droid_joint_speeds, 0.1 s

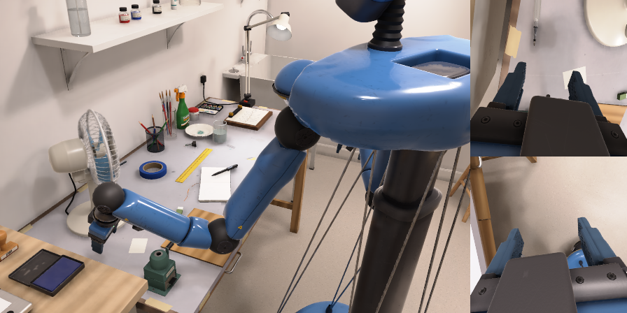R joints 34 -9 139 0 -105 22, 364 -410 861, 36 -24 -90, -80 -57 -16, 80. L joints 62 24 101 25 -110 -14, 396 624 884, 45 -1 -90, 53 -80 27, 63. Torso joints 584. Base. Camera -541 880 1660, 70 -53 -48, -60 -80 2

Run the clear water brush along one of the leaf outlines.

[0.00, 0.00, 0.00, 0.00, 0.00, 0.00, 0.15, -0.32, 0.44, -0.82, -0.61, -0.01, 0.02, 0.34, 0.000, 0.000, 0.000, 0.00]
